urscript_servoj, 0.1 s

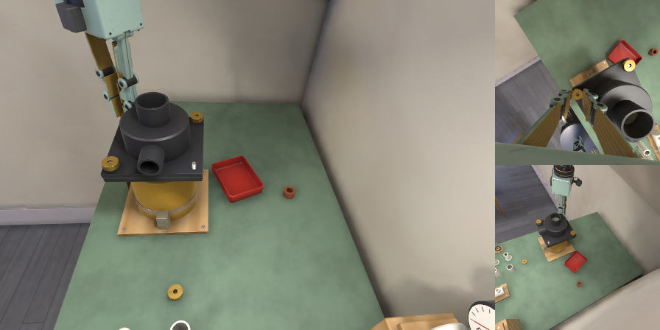R joints 28 44 89 -2 47 11, 780 -408 227, -2 -2 -100, -61 -79 3, 27. Torso joints 166. Camera 250 -584 581, 70 -14 -70, -10 -99 9
servoj([0.4876, 0.7616, 1.5603, -0.0351, 0.8263, 0.1956])
rq_move(217)
set_torso([0.166])

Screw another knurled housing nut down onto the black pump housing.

servoj([0.4851, 0.7606, 1.5591, -0.0432, 0.8304, 0.5700])
rq_move(255)
